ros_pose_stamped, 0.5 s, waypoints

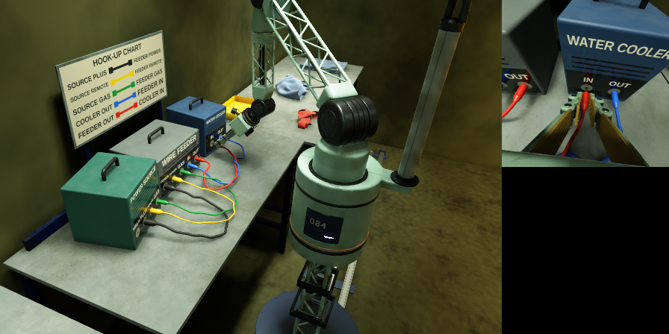R -355 -654 80, -5 -67 -74, -100 7 0, 16. Base. Camera 1149 157 1006, -78 -33 -53, -41 91 4
pose: {position: {x: -0.3548, y: -0.6538, z: 0.0801}, orientation: {x: 0.635, y: -0.682, z: 0.245, w: 0.266}}
gripper: {position: 0.0164}
base: {forward: 0.0000, left: 0.0000, turn_left: 0.000}

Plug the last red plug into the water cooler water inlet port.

pose: {position: {x: -0.3559, y: -0.6674, z: 0.0798}, orientation: {x: 0.636, y: -0.682, z: 0.245, w: 0.267}}
gripper: {position: 0.0000}
base: {forward: -0.0002, left: 0.0000, turn_left: 0.000}
